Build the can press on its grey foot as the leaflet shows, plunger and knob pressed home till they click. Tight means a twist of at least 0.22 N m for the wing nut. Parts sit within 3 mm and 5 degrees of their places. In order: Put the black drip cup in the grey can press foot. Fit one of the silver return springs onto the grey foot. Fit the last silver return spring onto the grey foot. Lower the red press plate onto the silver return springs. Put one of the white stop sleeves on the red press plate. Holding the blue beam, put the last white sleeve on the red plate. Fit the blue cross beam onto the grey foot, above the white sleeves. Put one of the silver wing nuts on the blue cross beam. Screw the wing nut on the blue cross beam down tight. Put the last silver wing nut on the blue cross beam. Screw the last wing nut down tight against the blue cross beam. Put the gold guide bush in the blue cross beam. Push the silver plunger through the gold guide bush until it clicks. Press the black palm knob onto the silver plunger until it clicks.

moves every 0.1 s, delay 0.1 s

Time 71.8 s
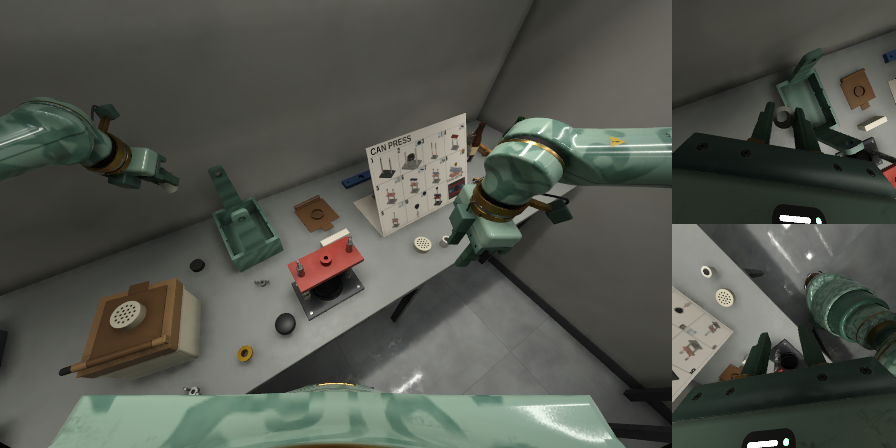C553 R558599308500600500499500400039e621527275 L403592352505586550599501489027e366543260 E500552

L563494469499533499500e501499503
L563495468499533500500e504498510
L562494467500532500500e507500515
L562494467500532499500e509502518
L562494467499533499500e511501523
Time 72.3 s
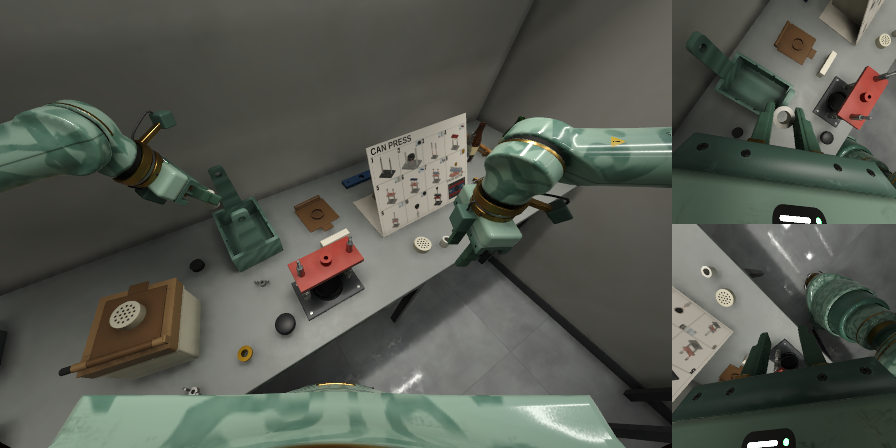C553 R558599308500600500499500400039e621527275 L436589335531587538576501435027e367542263 E500552

L561494466499533500500
L560495466500533500500
L558496467500536499500
L554502468499536499500
L544514474499525499500
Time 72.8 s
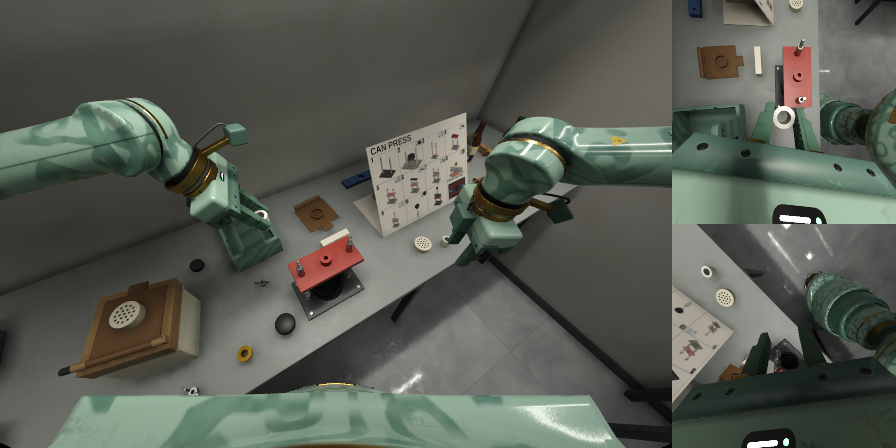C553 R558599307500600500499500400039e621527275 L465586319547587516530501405027e377543279 E500552

L532526482500512500500
L517529490
L505524496500501499500
L499514499
hold
